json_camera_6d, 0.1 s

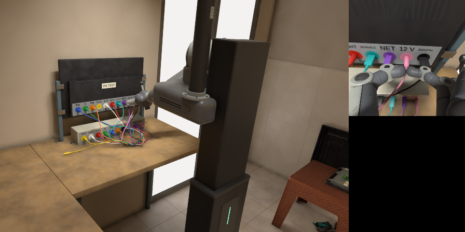R -256 -81 1664, -64 15 75, 73 -16 66, 1, tips 0 -14 156, 30 116 164, 0 9 157, -30 115 165. Base. Camera 675, 8 -94 -33
{"arm": {"position": [-0.256, -0.081, 1.664], "rotation": [-0.223, -0.975, 0.005, 0.733, -0.164, 0.660], "gripper": 0.001, "thumb": [0.000, -0.014, 0.156], "index": [0.030, 0.116, 0.164], "middle": [0.000, 0.009, 0.157], "ring": [-0.030, 0.115, 0.165]}, "base": [0.000, 0.000, 0.000]}

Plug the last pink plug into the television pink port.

{"arm": {"position": [-0.252, -0.082, 1.658], "rotation": [-0.303, -0.947, 0.106, 0.733, -0.161, 0.661], "gripper": 0.028, "thumb": [0.000, -0.027, 0.158], "index": [0.030, 0.125, 0.157], "middle": [0.000, 0.026, 0.160], "ring": [-0.030, 0.125, 0.157]}, "base": [0.000, 0.000, 0.000]}
